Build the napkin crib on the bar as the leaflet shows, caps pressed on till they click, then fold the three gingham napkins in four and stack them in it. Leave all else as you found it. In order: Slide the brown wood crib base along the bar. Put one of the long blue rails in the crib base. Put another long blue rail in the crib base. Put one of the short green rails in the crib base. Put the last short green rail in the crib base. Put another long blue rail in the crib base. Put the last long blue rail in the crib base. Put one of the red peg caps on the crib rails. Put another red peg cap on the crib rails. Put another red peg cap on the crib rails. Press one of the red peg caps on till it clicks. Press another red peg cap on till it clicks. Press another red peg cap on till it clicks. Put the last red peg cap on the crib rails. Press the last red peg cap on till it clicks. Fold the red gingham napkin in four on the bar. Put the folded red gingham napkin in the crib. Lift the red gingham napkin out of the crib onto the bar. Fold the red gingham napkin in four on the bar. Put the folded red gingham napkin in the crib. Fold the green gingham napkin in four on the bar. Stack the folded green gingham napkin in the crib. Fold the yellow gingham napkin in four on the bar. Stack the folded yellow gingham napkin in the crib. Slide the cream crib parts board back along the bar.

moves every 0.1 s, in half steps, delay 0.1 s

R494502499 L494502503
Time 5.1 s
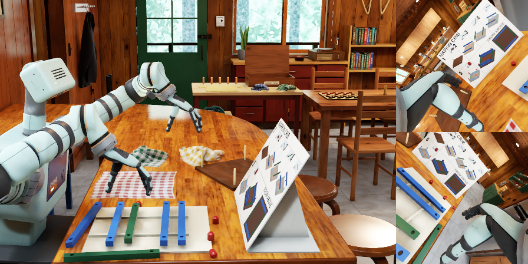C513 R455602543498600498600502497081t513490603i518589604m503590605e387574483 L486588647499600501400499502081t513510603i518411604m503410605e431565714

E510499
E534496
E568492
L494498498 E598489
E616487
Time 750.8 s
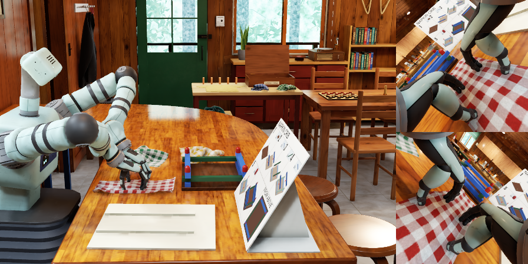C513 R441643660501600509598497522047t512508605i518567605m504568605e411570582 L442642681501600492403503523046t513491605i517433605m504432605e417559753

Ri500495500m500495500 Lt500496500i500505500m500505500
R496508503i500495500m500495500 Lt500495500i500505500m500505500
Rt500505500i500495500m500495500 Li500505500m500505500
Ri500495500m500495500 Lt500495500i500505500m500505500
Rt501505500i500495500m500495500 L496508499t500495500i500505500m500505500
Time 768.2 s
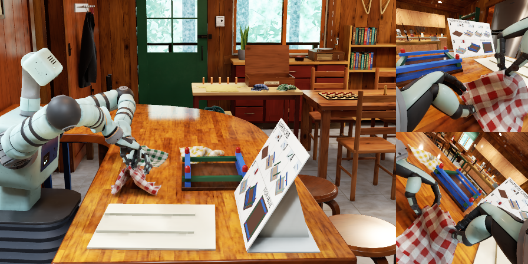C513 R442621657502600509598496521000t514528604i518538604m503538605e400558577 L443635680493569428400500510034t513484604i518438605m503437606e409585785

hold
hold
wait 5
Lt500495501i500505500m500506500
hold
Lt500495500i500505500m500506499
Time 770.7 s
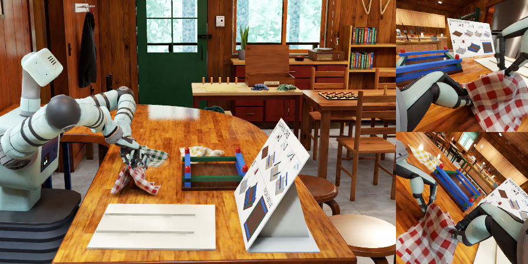C513 R442621657502600509598496521000t514528604i518538604m503538605e400557577 L443635680493569428400500510000t512466605i519458605m504463604e409585785

Lm501507496
Lt505470485
Lt505471485
Li497522489
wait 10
L492500497502500500500
L492496499506502501500
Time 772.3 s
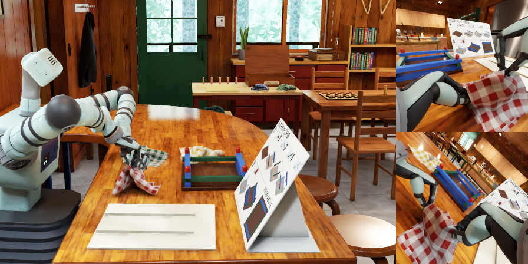C513 R442621657502600509598496521000t514528604i518538604m503538605e400557577 L443635680493569428400500510000t511463605i518457606m503464604e409585785

L494492499508502499500
L494490497508502499500
L492490497508502499500
L492488497508502499500
L494488499510502499500
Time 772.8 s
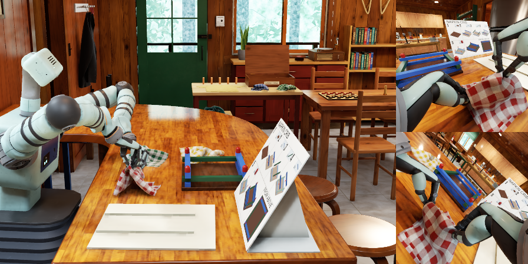C513 R442621657502600509598496521000t514528604i518538604m503538605e400557577 L443632681493574433401501512000t511463605i519457606m503464604e409579784

L494488499510502499500
L492490497508502497500
L492490497508502497500
L492490499510502499500
L494490499510500499500
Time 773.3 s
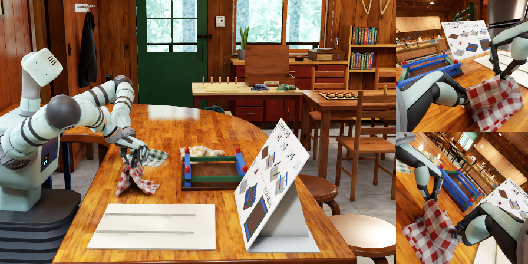C513 R442621657502600509598496521000t514528604i518538604m503538605e400557577 L443628681493579439401502514000t511463605i519457606m503464604e408572782

L494492497508500499500
L492492497508502499500
L492492497510502497500
L494492497510502497500
L494492497508502499500
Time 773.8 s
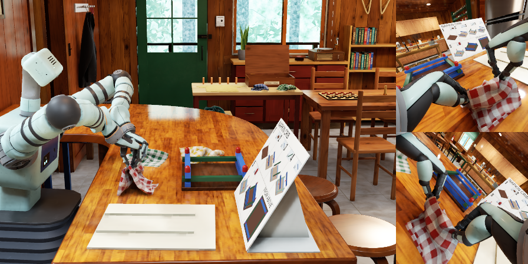C513 R442621657502600509598496521000t514528604i518538604m503538605e400557577 L443625681494584446401503515000t511463605i519457606m503464604e407566779

L492492499508502499500
L492492499508500499500
L492494497508500499500
hold
L494500497
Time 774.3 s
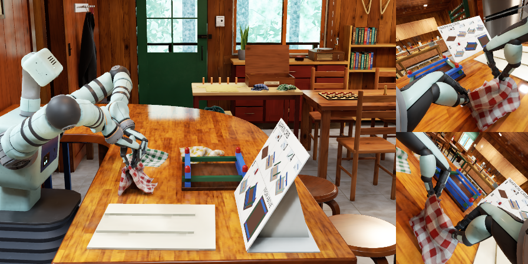C513 R442621657502600509598496521000t514528604i518538604m503538605e400557577 L443622682495588452401503516000t511463605i519457606m503464604e406561777

L494500499502500500500
hold
hold
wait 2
R496492503 L494496497504502501500
R497484506 L496486499506502499500
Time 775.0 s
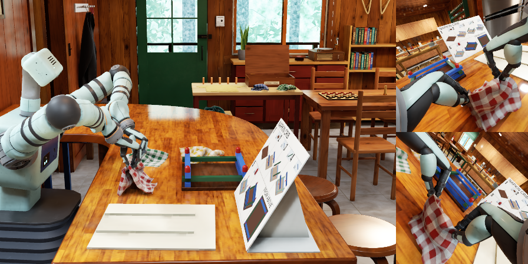C513 R442621657502600509598496521000t514528604i518538604m503538605e400557577 L443622682495588453401503517000t511463605i519457606m503464604e406561777

R499476506 L498478502508502499500
R501470508 L500472502510502499500e504484482
R503468510 L502470502510502497500e504484480
R507470511 L503470504510504497500
R510476513 L509474509510504499500
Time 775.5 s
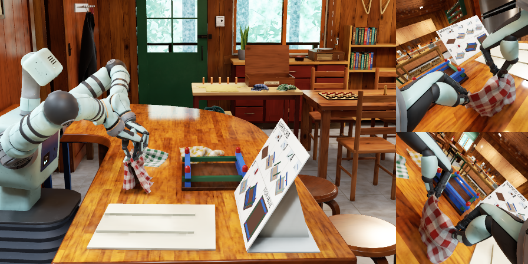C513 R443615659502600509598496521000t514528604i518538604m503538605e398554578 L444615683495592460402503519000t511463605i519457606m503464604e402554775

R514478518 L513476512508502499500
R516480520 L514480516508502499500
R516480520 L514482516508502497500
R514480518 L514482516508502497500
R514482518 L512482514508500499500
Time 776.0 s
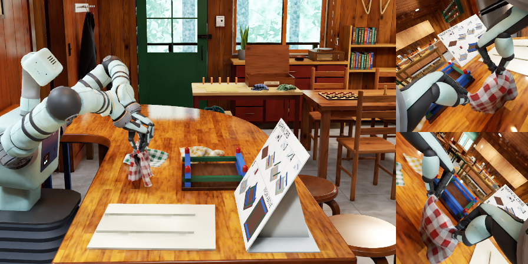C513 R449609663501600509598497521000t514528604i518538604m503538605e400552582 L449609687496595468403503522000t511463605i519457606m503464604e399551776

R512484518 L511484511506500499500
R508486515 L509486509506502499500
R505488511 L507490507
R503492506 L501494504502500500500
L498498502502500498500
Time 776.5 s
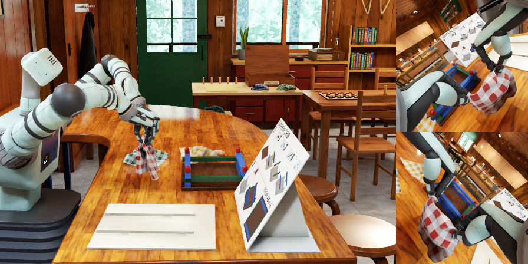C513 R453604666501600509598497521000t514528604i518538604m503538605e401551586 L454605691497596473403503524000t511463605i519457606m503464604e397550777

hold
hold
hold
hold
hold
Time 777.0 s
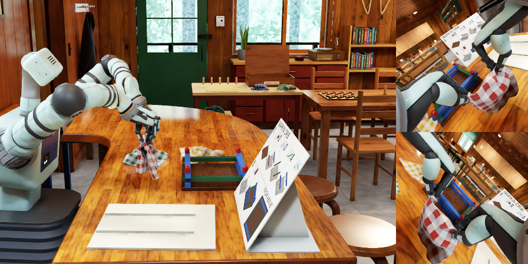C513 R454604667502600509598496521000t514528604i518538604m503538605e402551586 L454604691497596474403504524000t511463605i519457606m503464604e397550777

hold
hold
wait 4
R501500506 L499500504
R508502513500498498500 L507502509500498500500
R516502518501498496500 L514504514500498498500
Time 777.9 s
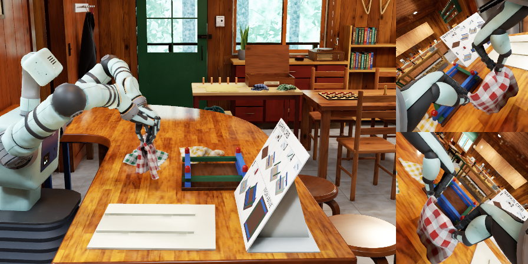C513 R454604667502600509598496521000t514528604i518538604m503538605e402551587 L455604691497596474403504524000t511463605i519457606m503464604e397550777

R520502521501498496500 L520504519501498496500
R522504521501498496500 L522504521501498494500
R522504521501498496500 L522504521501498494500
R522504521501498494500 L520504519501498496500
R522502521501498494500 L520504519501498496500
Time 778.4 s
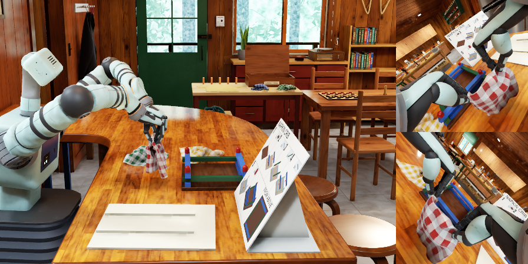C513 R461605672505599509597493523000t514528604i518538604m503538605e406553592 L462605697501596474403507522000t511463605i519457606m503464604e397553780

R522502521501498496500 L520504519501498496500
R522504521501498496500 L520504517501498496500
R522506519501498494500 L522506517501498494500
R522506517501498494500 L524506517501498494500
R524506515501498494500 L523506513501498494500
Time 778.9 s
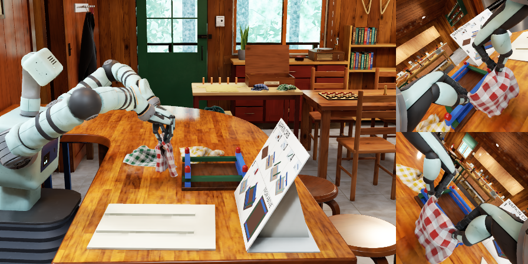C513 R469606678509599509596489525000t514528604i518538604m503538605e410555597 L469606702506596474403511520000t511463605i519457606m503464604e398556782

R524506515501500494500 L523508511501498494500
R523508513501500492500 L523510509501500494500
R523510511501500492500 L523510509501500494500
R523510511501500494500 L523510509501500494500
R523510511501500494500 L523512507501500494500
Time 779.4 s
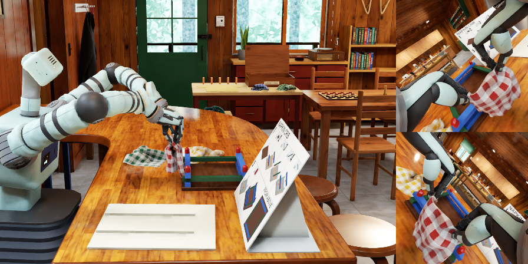C513 R478608682515598510595483525000t514528604i518538604m503538605e414559602 L478608706511596474403517520000t511463605i519457606m503464604e400559783

R523512507499500492500 L524514505501500492500e542520469
R524514505499500492500 L524514503501500494500e544522467
R524514503501500494500 L522516501501500494500
R522516501501500494500 L522518499499500494500
R522518499501500494500 L522520499501500494500
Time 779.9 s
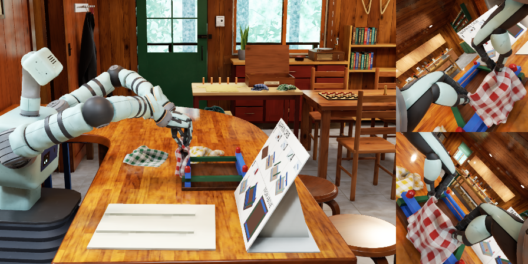C513 R486611684520597509594478526000t514528604i518538604m503538605e417563606 L486612708517595474405522520000t511463605i519457606m503464604e403562782

R522518501501500494500 L522520499501498494500
R520520501501500494500 L520522499501498494500
R520522499501500494500 L518522498501500494500
R520522501499500494500 L518524498501500494500
R518524500499500494500 L516526498501500494500
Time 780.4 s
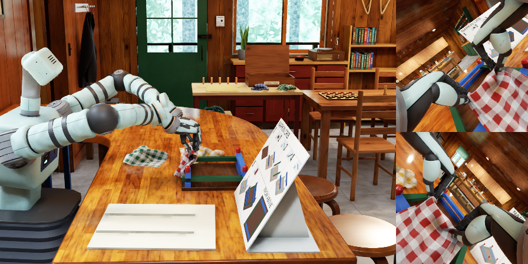C513 R495616684526596510593473525000t514528604i518538604m503538605e420569608 L495617708522594474406528520000t511463605i519457606m503464604e407567780

R518524498501500494500 L516526498501500496500
R516524500501500494500 L516526498501500496500
R514524502501500494500 L516526498501500496500
R512526502499498496500 L516526498501500496500
R509524505 L516526498501500496500
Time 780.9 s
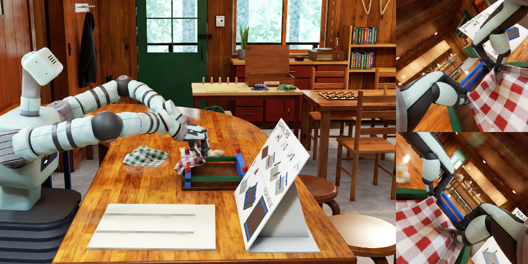C513 R503622684531594510591467525000t514528604i518538604m503538605e422575610 L502622709527593474407532520000t511463605i519457606m503464604e411572778

R509526507500498498500 L516524498
R507526509500496498500 L516524498500500498500
R503526508498496498500 L516526498500500498500
R501528510500496498500 L514528498500500498500
R498528514 L512526498500500498500
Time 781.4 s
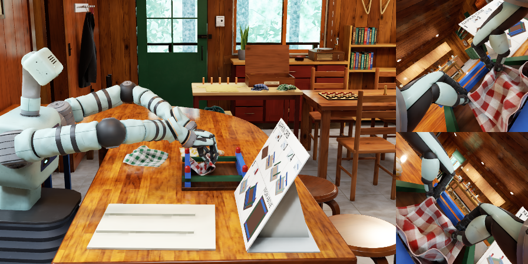C513 R511627684534593510590464525000t514528604i518538604m503538605e424581614 L511628709530592474409535520000t511463605i519457606m503464604e415577774

R494528517502494500500 L512526498
R492530519 L511526495500498500500
R489530521504494502500 L509526495500498498500
R485528522508496503500 L506528497502500498500
R479526526 L500526498502500498500
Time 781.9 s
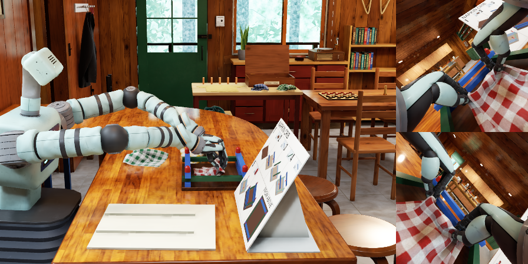C513 R520632684537592510589462525000t514528604i518538604m503538605e425587620 L519632709533591474410538520000t511463605i519457606m503464604e419582769

R472522527507496505500 L496522498
R464518526 L490518497500500498500
R459514525511498505500 L484514496
R453512524511498505500 L478512497
hold
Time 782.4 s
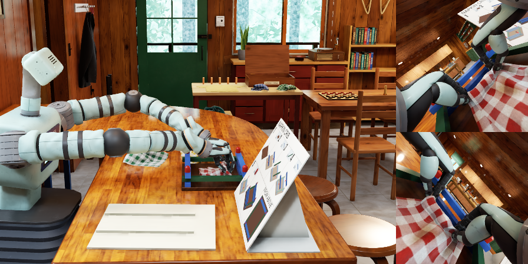C513 R526634685538592509588460526000t514528604i518538604m503538605e425591626 L524635710534590474411539521000t511463605i519457606m503464604e422585766

hold
hold
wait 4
L472508495
hold
hold
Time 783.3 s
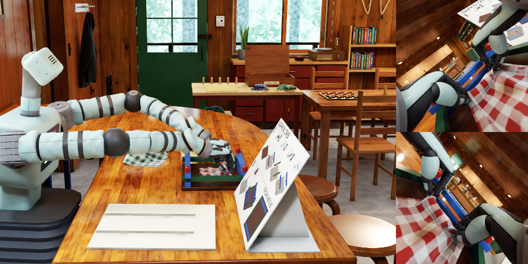C513 R526635685539592509588460526000t514528604i518538604m503538605e425591626 L525635709534591474411539521000t511463605i519457606m503464604e422585765

hold
Rt502526489i497485491m501493495 L474508497t505474487i497519491m501505497
R446510525t501514495i500499499m500503499 Lt503489494i498507496m500495500
Rt499498499i500514501m500519502 Lt502508499i499490500m499482503
Rt499491500i500518501m500519500 Lt502516500i499485500m499482502
Rt498488501i499517501m500516500 Lt502520501i500484500m500486501
Rt499491501i499512500m500509499 Li500489499m501490500
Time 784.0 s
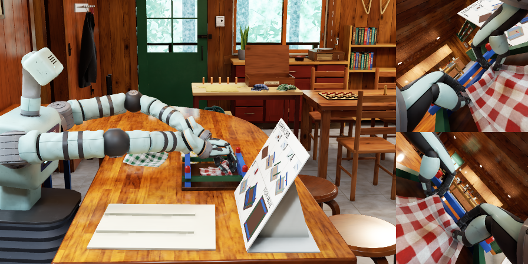C513 R526635685539592509588460526010t513527603i518549605m503552606e425591626 L525635709534591474411539521005t512468604i518450606m503451605e422585765

Ri500505500m500504500 L472510496t500506500i500496499
Rt500499500m500501500 Lt500501500i500501500
Lt500499500m500499500
L472508496
Lt500499500
R449510524 L474510497
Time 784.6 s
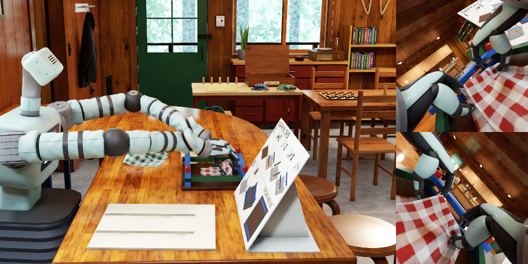C513 R526635685539592509588460526028t513519604i518560605m503560605e425591626 L525635709534591474411539521027t513481604i518442605m503441605e422585765

L474510499
R447512524 L474510499
hold
hold
L472508496
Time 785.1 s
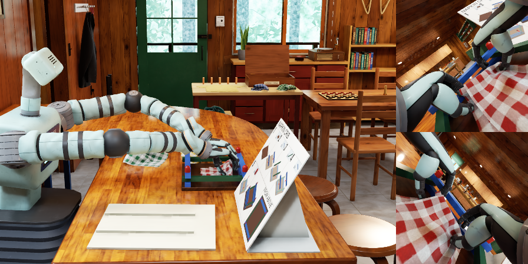C513 R526635685539592509588460526028t513519604i518560605m503560605e425591626 L525636710533591474411539521026t513480604i518442605m503441605e422585765

hold
hold
hold
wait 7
R447502524 L472498496500496500500
R444494525 L474486501
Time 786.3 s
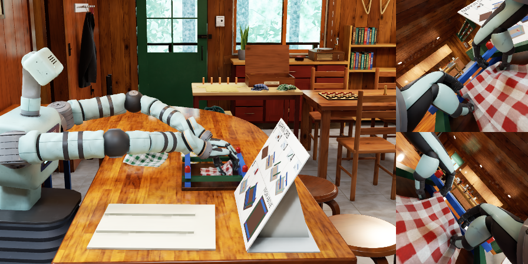C513 R526635685539592509588460526028t513519604i518560605m503560605e425591626 L525636710533591474410539521026t513480604i518442605m503441605e422585765

R442484525511498509500 L475472503498496500500
R438478524511496509500 L473462503496494503500
R436478526511494511500 L468464496497494508500
R434480528508494513500 L461472487500496512500
R432480526506494515500 L460478485504498515500
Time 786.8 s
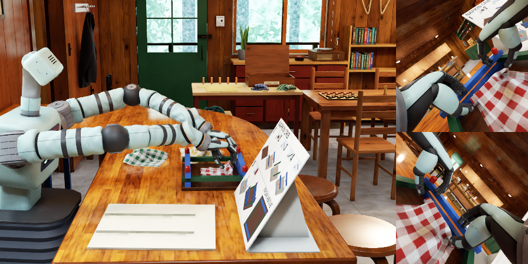C513 R524627684537592509589462526028t513519604i518560605m503560605e425587623 L525628712530592476409535522026t513480604i518442605m503441605e421578765

R432480528506492515500 L457484476504502515500
R430482525504492515500 L453492472506504515500e524528455
R429486523502490516500e502510531 L451498470508506515500
R429488521502490516500 L450504467508506515500
R429492519500490514500 L448510467508506515500
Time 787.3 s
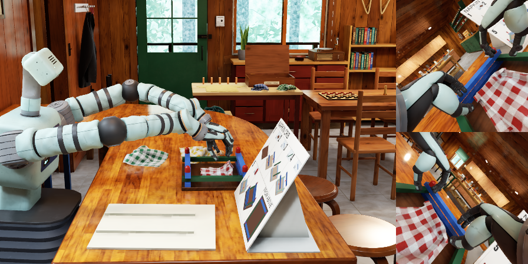C513 R518620681529596508591470528028t513519604i518560605m503560605e424580618 L521623714520596482406524523026t513480604i518442605m503441605e419574764

R428496515498488514500 L446514467508508515500
R430500513498488514500 L446518467510510515500
R432500510498488514500 L447518469510510515500
R435500508496486514500 L447516469510508515500
R438500510495486511500 L450516467508508515500
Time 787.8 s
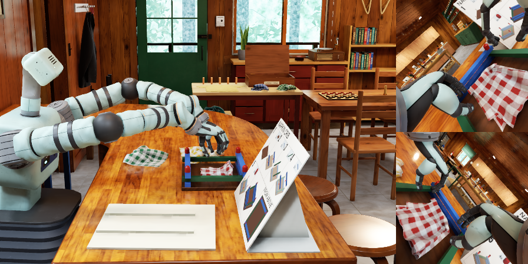C513 R510616677519598506593480532028t513519604i518560605m503560605e423575611 L515623713509599487403511523026t513480604i518442605m503441605e419572764

R442500511495488511500 L452518468508510513500
R450502512 L455518470507510511500
R456506517497490506500 L457516472
hold
L465514473503510504500
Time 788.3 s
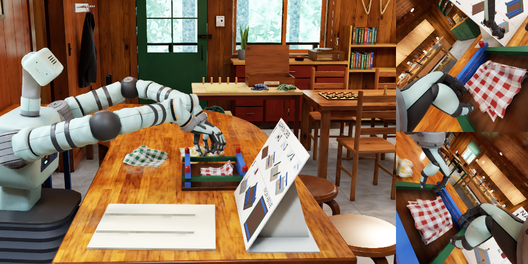C513 R505614675513599505593486534028t513519604i518560605m503560605e421573607 L512624713502599490403504523026t513480604i518442605m503441605e419571763

L465514471
R470506516
hold
hold
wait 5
L467516474504506502500
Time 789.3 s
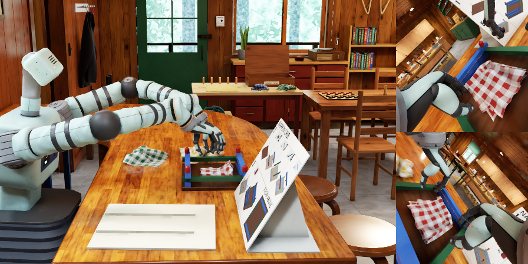C513 R505614675513599505593486535028t513519604i518560605m503560605e421573607 L512624713502600490403504523026t513480604i518442605m503441605e419571763

L467518474506502501500
L469520474506500501500
L469520474506498499500
L471522476506494499500
L472522478506494499500e532530441
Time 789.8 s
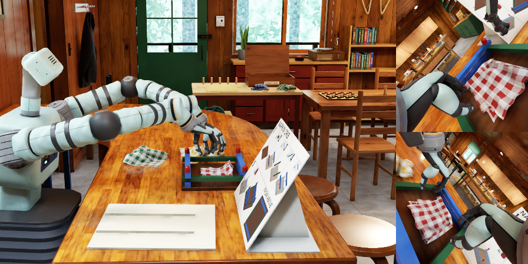C513 R505614675513599505593486534028t513519604i518560605m503560605e421573607 L513625713504600492402506516026t513480604i518442605m503441605e419569761

L472522478506494499500
L472520478508492499500
L472522480508492501500
L472524482506494501500
L474524483506494499500
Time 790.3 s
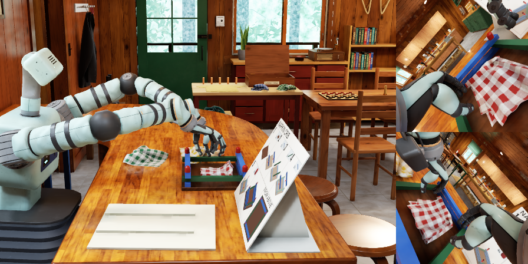C513 R505614675513599505593486535028t513519604i518560605m503560605e421573607 L513627712509600497400509503026t513480604i518442605m503441605e419565756

L474522483506492499500
L474524485506492501500
L474524485506492501500
L476524485508492499500
L474524485506492499500
